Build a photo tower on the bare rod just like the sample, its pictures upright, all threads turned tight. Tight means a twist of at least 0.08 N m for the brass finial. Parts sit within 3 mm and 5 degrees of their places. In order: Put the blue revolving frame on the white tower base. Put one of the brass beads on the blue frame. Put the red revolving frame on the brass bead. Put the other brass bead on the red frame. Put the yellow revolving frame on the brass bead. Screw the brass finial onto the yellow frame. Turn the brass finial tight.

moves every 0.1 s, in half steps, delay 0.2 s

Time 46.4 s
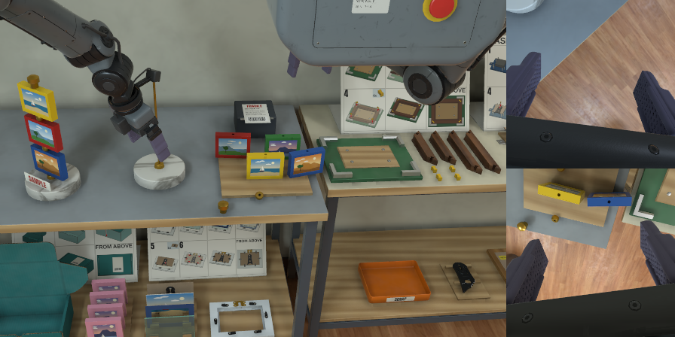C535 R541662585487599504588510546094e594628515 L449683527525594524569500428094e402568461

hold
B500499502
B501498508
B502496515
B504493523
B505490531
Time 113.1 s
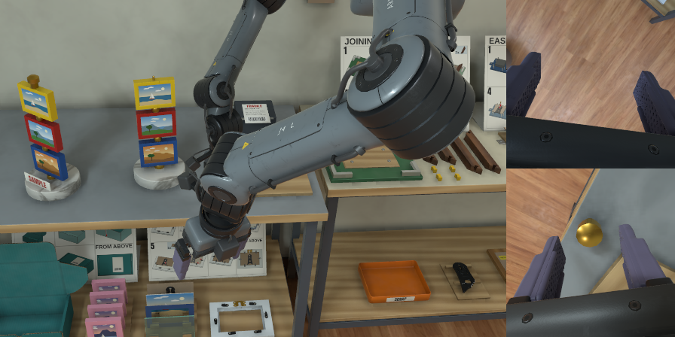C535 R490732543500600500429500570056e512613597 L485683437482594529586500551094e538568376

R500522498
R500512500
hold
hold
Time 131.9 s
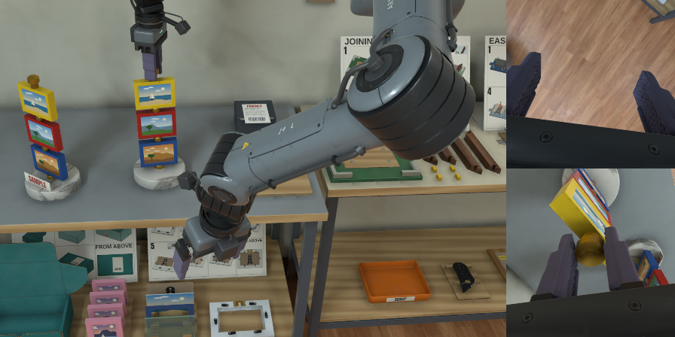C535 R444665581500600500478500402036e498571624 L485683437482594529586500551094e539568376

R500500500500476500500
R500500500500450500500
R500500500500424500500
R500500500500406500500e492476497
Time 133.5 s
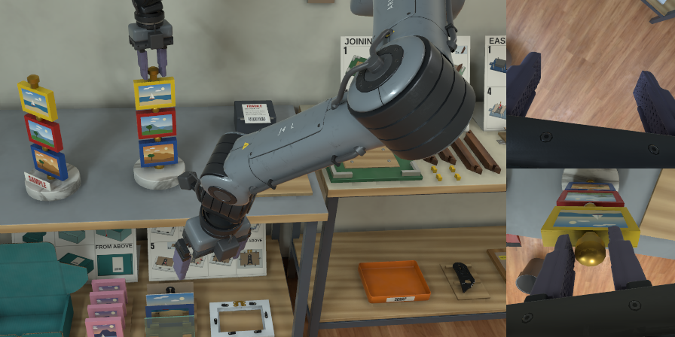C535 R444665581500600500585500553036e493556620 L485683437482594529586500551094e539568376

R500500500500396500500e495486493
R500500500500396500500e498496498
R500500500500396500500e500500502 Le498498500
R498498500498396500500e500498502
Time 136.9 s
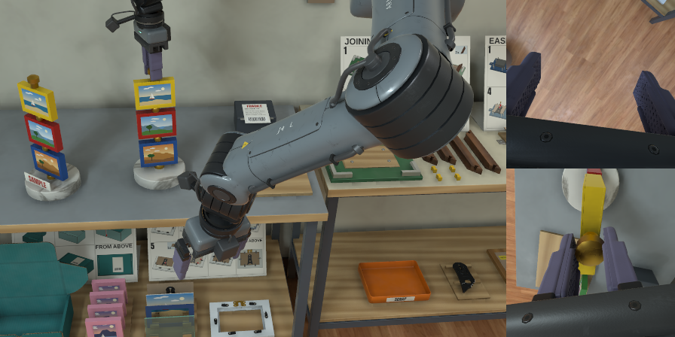C535 R444665581500600500459500591027e494561622 L485683437482594529586500551094e538568376

R500500500500604500500
R500500500500604500500e509518505
R500500500500604500500
R500502500500604500500
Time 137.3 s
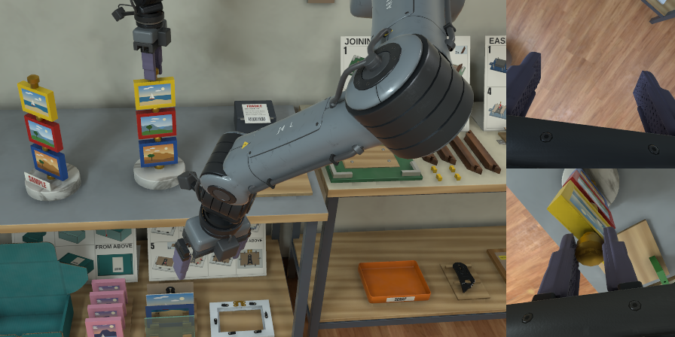C535 R444665581500600500536500593027e496567624 L485683437482594529586500551094e538568376

R500502500500606500500
R500502500500604500500e502510500
R500502500500604500500e500500500
R500502500500604500500e502502502
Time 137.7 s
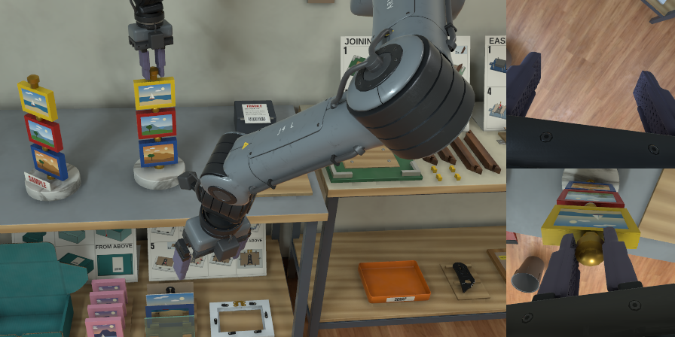C535 R444665581500600500588500548027e498571624 L485683437482594529586500551094e538568376

R500502500500606500500e500500500
R500502500500606500500e500500500
R500502500500604500500e498500498
R500502500500604500500e500500500
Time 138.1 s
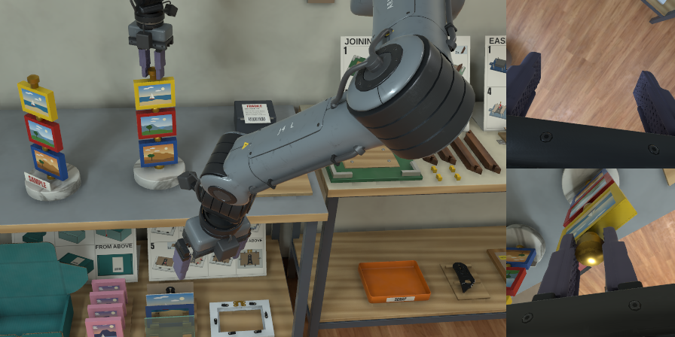C535 R444665581500600500595500470027e498571624 L485683437482594529586500551094e538568376

R500502500500604500500e498496498
R500502500500604500500
R500502500500602500500e498498498
R500502500500586500500
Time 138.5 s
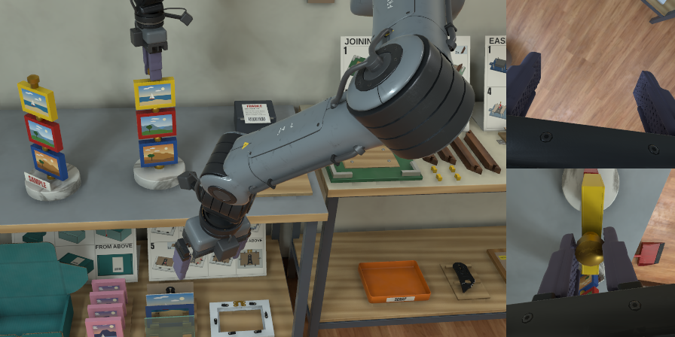C535 R444665581500600500536500407027e498571624 L485683437482594529586500551094e538568376

R500502500500562500500
R500502500500534500500
hold
hold
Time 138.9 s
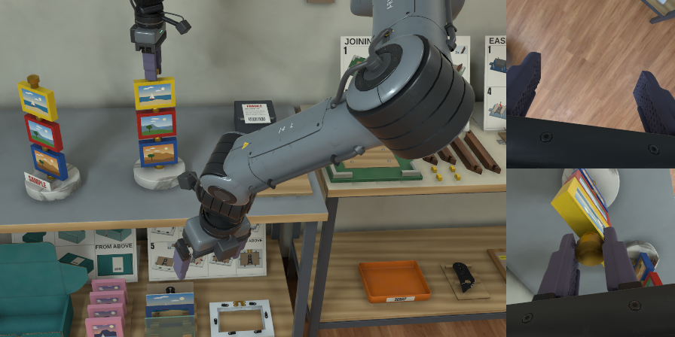C535 R444665581500600500480500402027e498572624 L485683437482594529586500551094e538568376

R500502500500500500510
R500502500500500500509
hold
hold
R500500500500494500500
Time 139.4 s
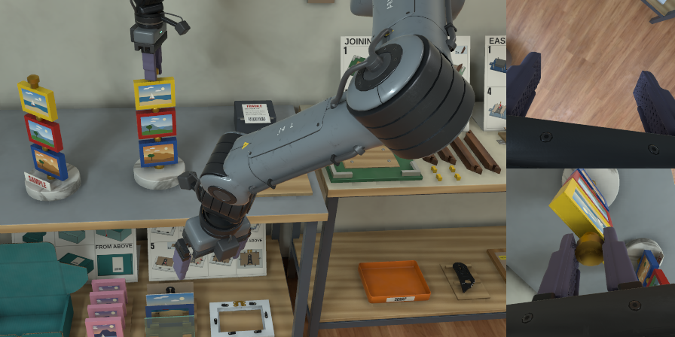C535 R444665581500600500478500403032e498572624 L485683437482594529586500551094e538568376

R500498500500474500500
R500498500500450500500
R500500500500424500500e494478499
R500500500500406500500
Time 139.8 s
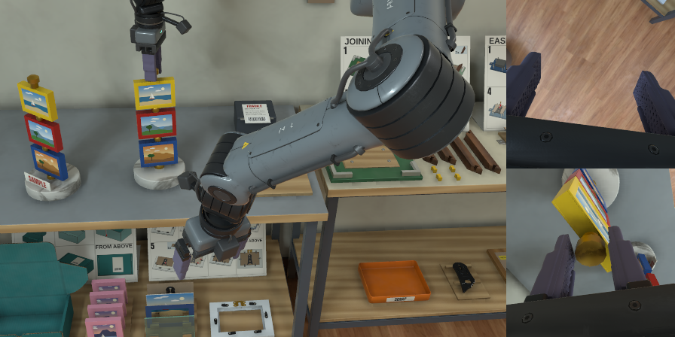C535 R444665581500600500491500400036e498572624 L485683437482594529586500551094e538568376

R500500500500398500500
R500500500500396500500
R500500500500396500500e491474495
R500498500500394500500
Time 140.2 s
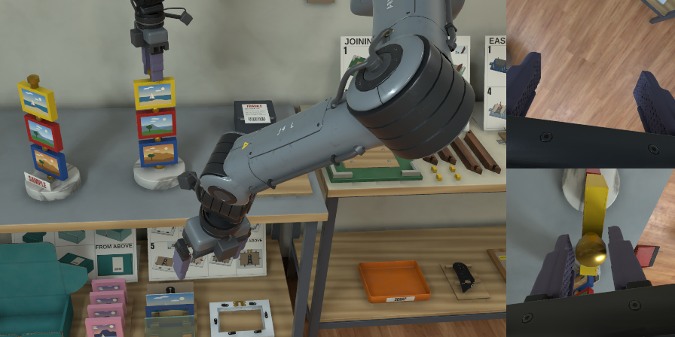C535 R445666581500600500559500419036e497567624 L485683437482594529586500551094e538568376

R500500500500396500500
R500500498500396500500
R500500498500396500500e493470491
R500500500500396500500
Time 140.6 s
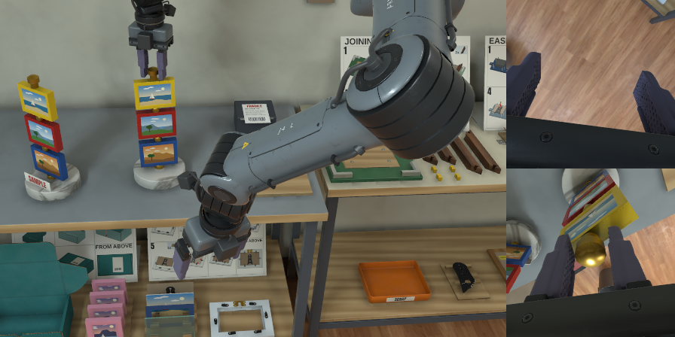C535 R444666581500600500599500485036e495562623 L485683437482594529586500551094e538568376

R500500502500396500500
R500500500500394500500
R500500500500394500500
R500500500500396500500e492470483
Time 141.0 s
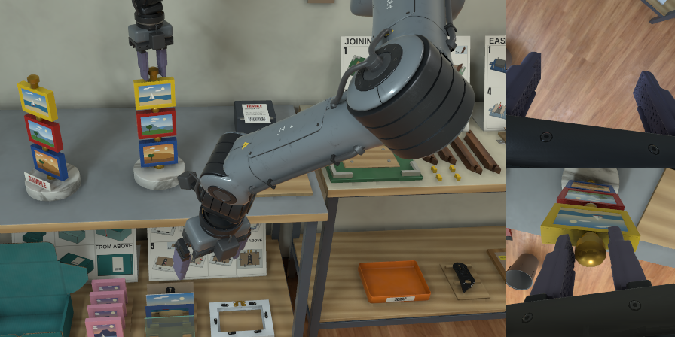C535 R445666581500600500579500561036e493557621 L485683437482594529586500551094e538568376

R500498500500396500500e495480491 Le500500500
R500498500500396500500e500498500 Le498500500
R502500500500396500500
R500500500500396500500e500500500 Le502500500
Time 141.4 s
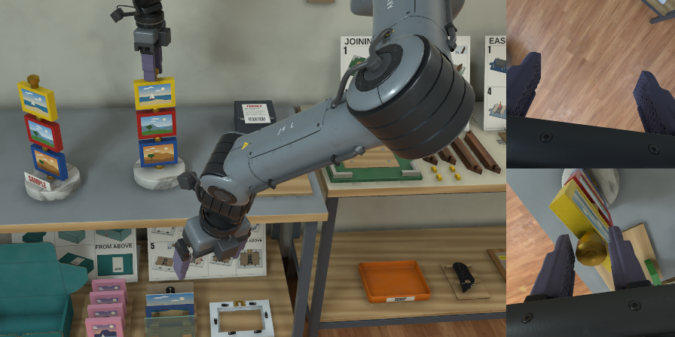C535 R444665581500600500511500599036e492551618 L485683436482594529586500551094e538568376

R498500500500396500500
R500502502500396500500e500500500 Le500500500
R500500500498394500500e503508506 Le498500500
R500500500500396500500e500504504
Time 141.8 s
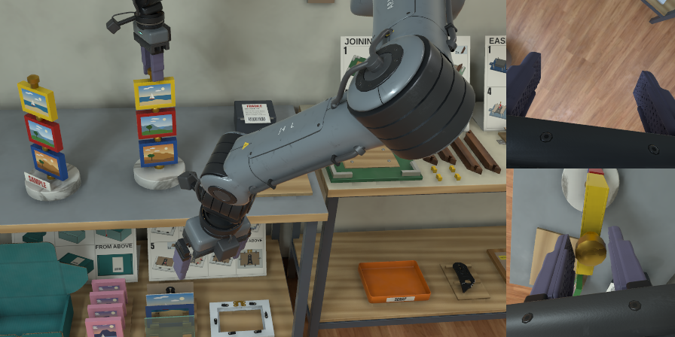C535 R444665581500600501437500577036e491551617 L485683437482594529586500551094e538568376

R500500500500396500500e500498496
R500500500500398500500e500500500
R500500502500416500500
R500500500500438500500e500496496
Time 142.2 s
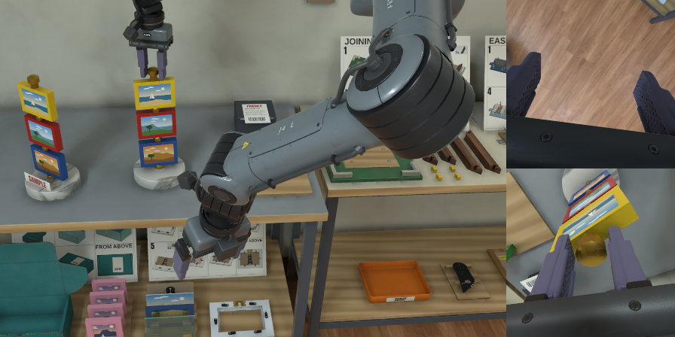C535 R444665581500600500400500509036e492551618 L485683437482594529586500551094e538568376

R500500498500466500500
R500500500500488500500
hold
R500500500
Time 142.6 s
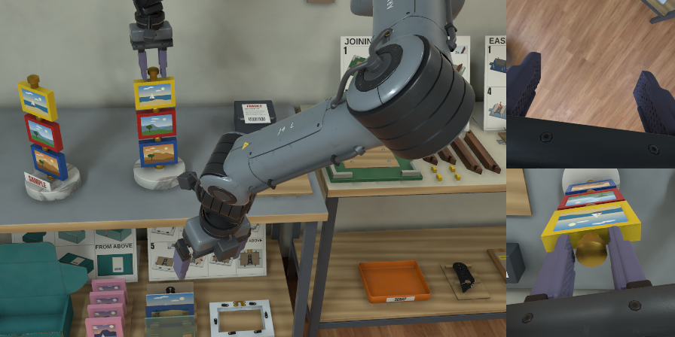C535 R445666581500600500405500470036e491551617 L485683437482594529586500551094e538568376

R500500500500502500464
R500500500
hold
hold
hold
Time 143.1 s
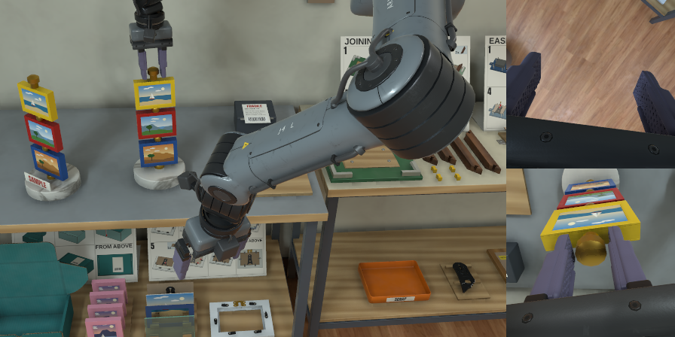C535 R444665581500600500405500470032e491551617 L485683437482594529586500551094e538568376

hold
R502500500500504500500
R502500500500524500500
R502500500500550500500
R500500500500576500500
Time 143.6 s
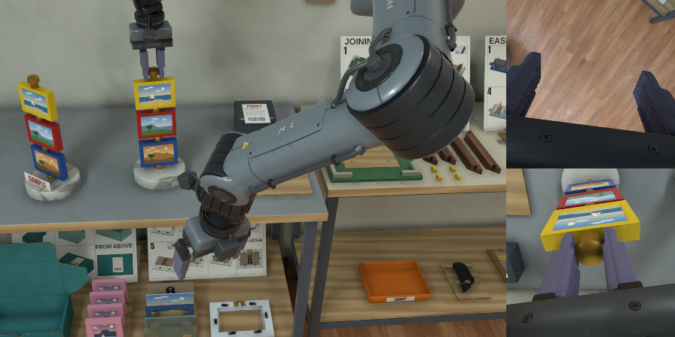C535 R444665581500600500404500471027e492551617 L485683437482594529586500551094e538568376

R500500500500594500500
R500500500500602500500
R500500500500604500500
R500500500500606500500
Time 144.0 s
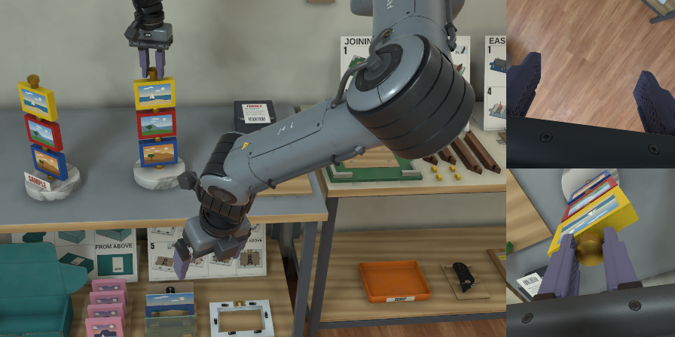C535 R444666581500600500403500525027e493555620 L485683437482594529586500551094e538568376

R500500500500606500500
R500500500500604500500
R500500500500604500500
R500500500500604500500e507518505
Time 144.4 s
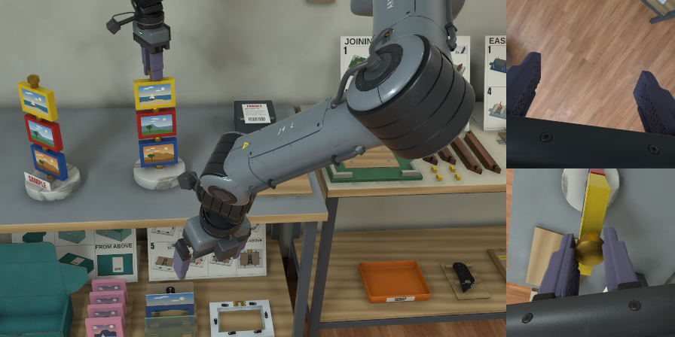C535 R445666581500600500451500587027e494561622 L485683437482594529586500551094e538568376

R500500500500604500500
R500500500500606500500
R500500500500606500500
R500500500500604500500
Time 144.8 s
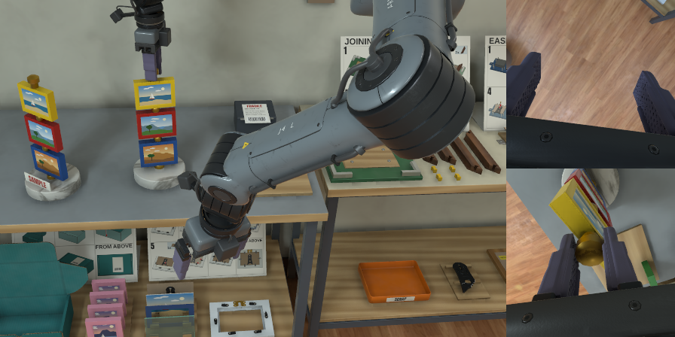C535 R445666581500600500527500596027e496566623 L485683437482594529586500551094e538568376

R500500500500604500500
R500500500500606500500e502506502
R500500500500604500500e500498502
R500500500500604500500e500494502
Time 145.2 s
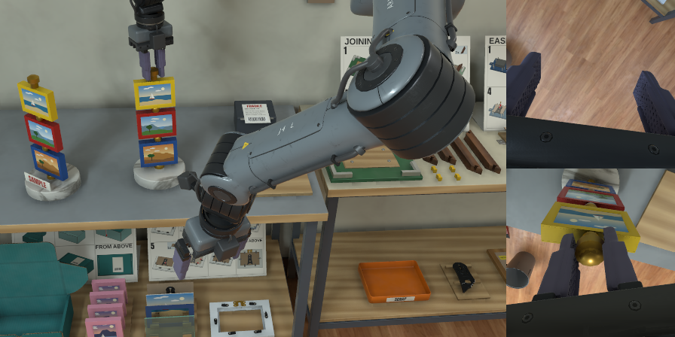C535 R444666581500600500588500547027e498572624 L485683437482594529586500551094e538568376

R500500500500604500500
R500500500500604500500e502506500
R500500500500606500500e500498500
R500500500500606500500e498494500
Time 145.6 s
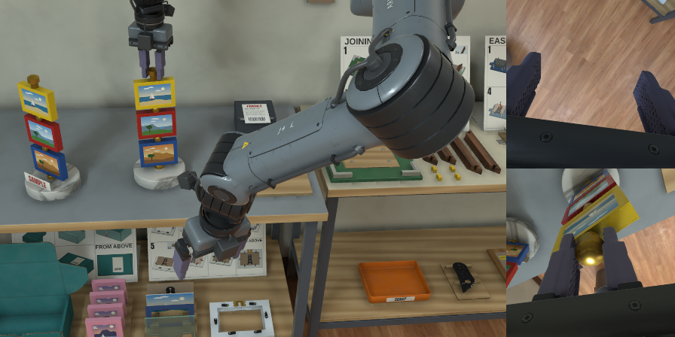C535 R444666581500600500595500470027e498572624 L485683437482594529586500551094e538568376

R502500500500604500500e498496500
R502502500500604500500e500502500
R502502500500602500500e498498498
R502500500500586500500
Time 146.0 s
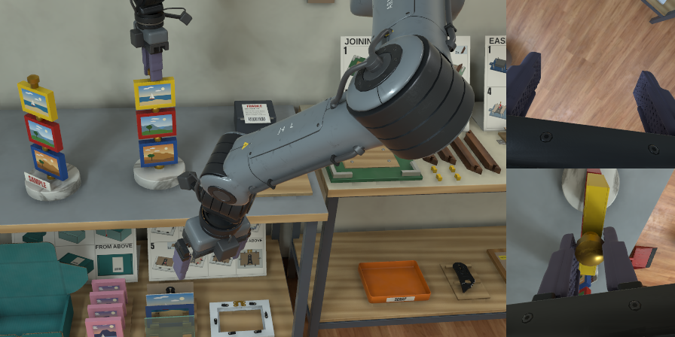C535 R444666581500600500553500415027e498571624 L485683437482594529586500551094e538568376

R502500500500562500500
R502500500500534500500
hold
hold
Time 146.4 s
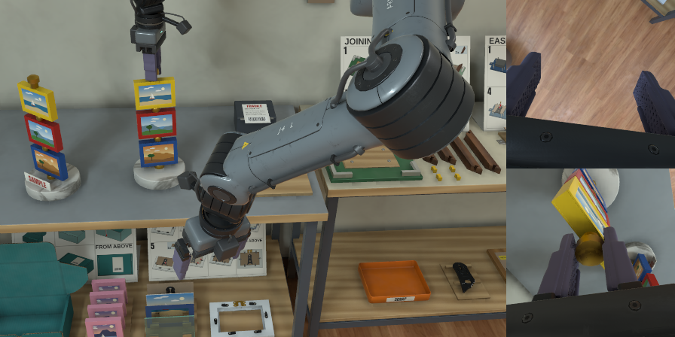C535 R444666581499600500482500402027e498572624 L485683437482594529586500551094e538568376

R500500500500500500510
R500500500500500500509
hold
hold
hold
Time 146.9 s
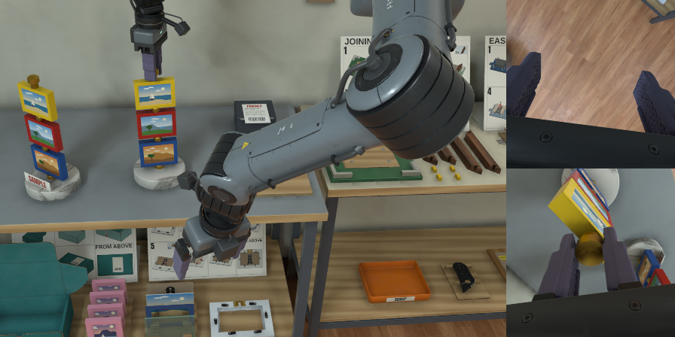C535 R444666581499600500477500403027e498572624 L485683437482594529586500551094e538568376

R500500500
R500500500500496500500
R500500500500476500500
R500500500500452500500
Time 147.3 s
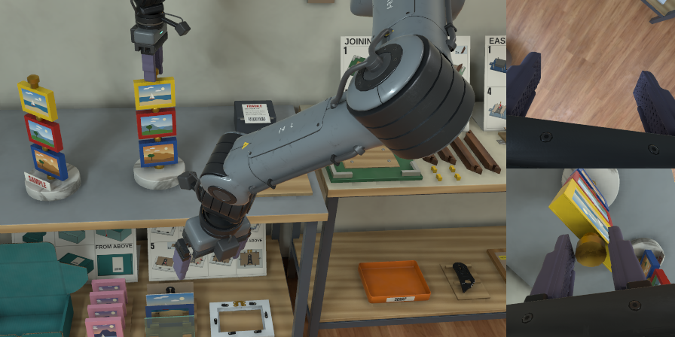C535 R445666581499600500477500403036e498572624 L485683437482594529586500551094e538568376

R500500500500428500500e494480499
R500500500500408500500
R498500500500400500500
R500500500500398500500
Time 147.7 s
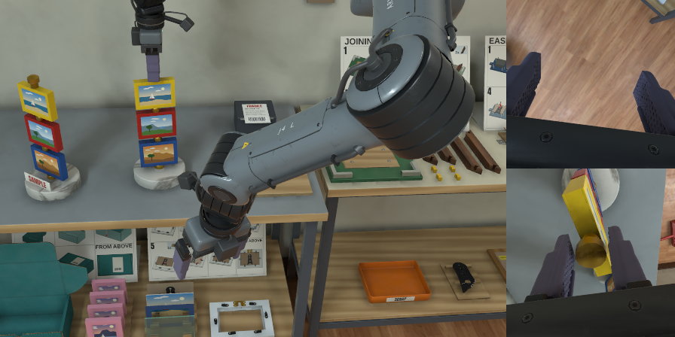C535 R445666581499600500520500402036e497570624 L485683437482594529586500551094e538568376

R500500500500398500500e491474495
R500500500500398500500
R500498500500398500500
R500500500500398500500
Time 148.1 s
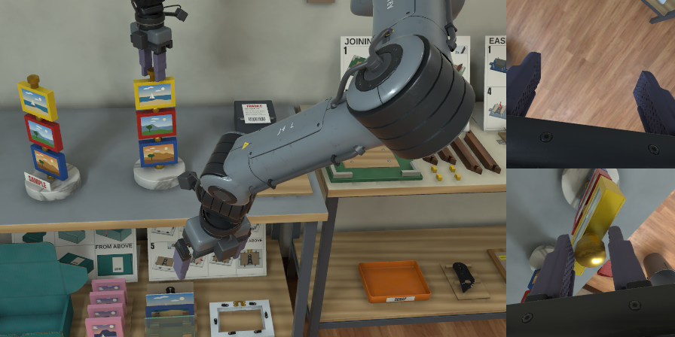C535 R444666581500600500583500444036e496565624 L485683437482594529586500551094e538568376

R500500500500398500500
R500500500500398500500e491468489
R500500500500398502500
R500498500500398502500
